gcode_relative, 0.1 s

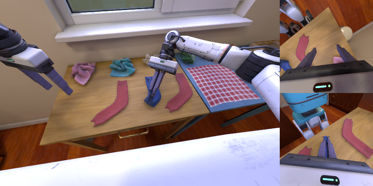R 397 -103 890, -62 44 -65, 67 72 -16, 7. L 421 282 967, 0 0 -100, 39 92 0, 90. Base. Head -8 55. Camera 141 -10 1276, 57 -8 -82, -14 -99 0

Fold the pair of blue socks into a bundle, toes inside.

T1 G91 G1 X2.4 Y-1.9 Z-2.5 A1.4 B1.4 C0.0 S5.5
